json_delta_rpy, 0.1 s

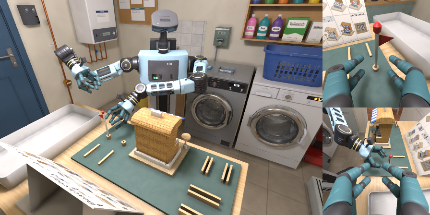R 402 -352 254, 35 66 -67, 88 -47 0, 25, tips 19 -21 131, 19 21 132, -19 21 131, -19 -21 131. L 485 -263 101, 56 -65 -51, -76 -65 -3, 54, tips 19 35 131, 19 -35 131, -19 -35 131, -19 34 131. Base. Camera 1202 -14 600, -87 0 -50, 0 100 0

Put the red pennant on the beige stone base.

{"left": {"position": {"x": 5.2, "y": -5.6, "z": -4.3}, "rotation": {"roll": 0.1, "pitch": -0.2, "yaw": 0.0}}}
